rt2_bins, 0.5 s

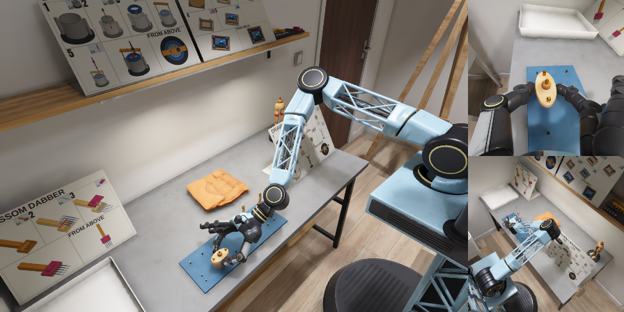R 445 626 65, 13 83 -54, 99 -11 7, 35, tips 0 -31 176, 30 121 160, 0 27 178, -30 121 160. Base. Camera -63 919 880, 66 -49 -57, -63 -78 -6

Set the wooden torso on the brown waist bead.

0 142 107 169 128 128 125 222 128 130 127 128 118 134 128 125 127 128 119 134 128 128 128
